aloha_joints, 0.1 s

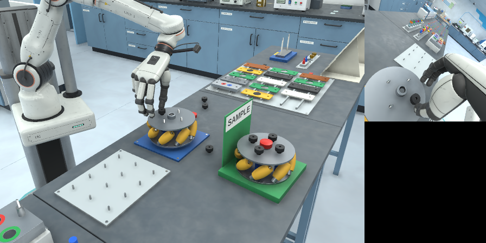R joints -52 23 91 -72 107 90, 501 318 121, 5 -10 -99, 46 -88 11, 60, tips 18 23 177, 34 104 178, 9 105 178, -14 57 94, -31 56 85. Torso joints 464. Camera 1399 -118 616, -75 45 -48, 53 85 -2
[-0.911, 0.406, 1.582, -1.262, 1.859, 1.567, 0.44, 0.018, 0.023, 0.177, 0.034, 0.104, 0.178, 0.009, 0.105, 0.178, -0.014, 0.057, 0.094, -0.031, 0.056, 0.085, 0.464]

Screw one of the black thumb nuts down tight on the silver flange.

[-0.905, 0.439, 1.533, -1.266, 1.870, 1.548, 0.45, 0.022, 0.023, 0.177, 0.034, 0.104, 0.178, 0.009, 0.105, 0.178, -0.015, 0.057, 0.093, -0.030, 0.056, 0.084, 0.464]
